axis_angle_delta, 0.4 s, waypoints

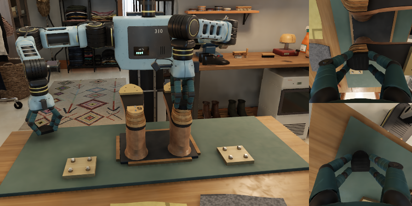R 390 -423 935, 0 0 -100, -47 88 0, 35, tips 19 -25 130, 19 26 130, -19 28 131, -19 -28 130. L 564 38 1080, 1 0 -100, -100 5 -1, 31, tips 18 23 129, 19 -24 130, -19 -32 131, -19 25 130. Base. Camera 1311 -145 1383, -92 12 -37, 13 99 0

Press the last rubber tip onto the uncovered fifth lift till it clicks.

right position: 0.1 0.0 0.0; gripper: 2.0; thumb: 0.0 0.5 -0.1; index: 0.0 -0.8 -0.2; middle: 0.0 -1.6 -0.4; ring: 0.0 1.3 -0.3
left position: 0.1 0.1 0.2; rotation: -0.55 0.83 0.00 0.7; gripper: 1.6; thumb: 0.0 -3.3 -1.7; index: 0.0 4.7 -3.1; middle: 0.0 5.4 -3.1; ring: 0.0 -4.9 -3.2
base: 0.0 0.0 0.0
